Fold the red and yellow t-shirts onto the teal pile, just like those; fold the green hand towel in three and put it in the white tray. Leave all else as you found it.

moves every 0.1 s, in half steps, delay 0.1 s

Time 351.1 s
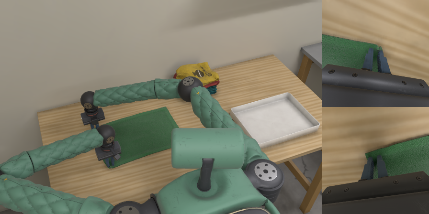C543 R413846572500600500592500540011e536760554 L439846516500600500409500459013e348766433

R508502500500500500494 L508502500500500500494
R511502502500500500494 L508502500500500500494
R511504502 L511502502
R511504502 L511502502
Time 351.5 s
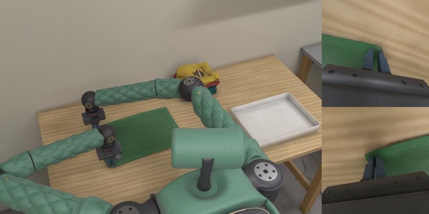C543 R414846573500600500591500540005e537760555 L440846516500600500409500459012e349766434

hold
R506502501 L506502499500500500495
L506502499500500500495
L504502499500500500495
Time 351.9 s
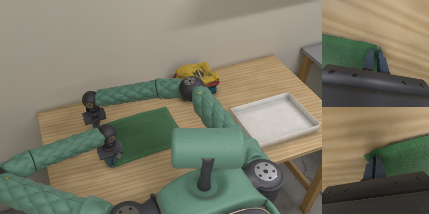C543 R415846573500600500591500540005e537760555 L440846516500600500409500459008e349766435

hold
L503502497
hold
hold
hold
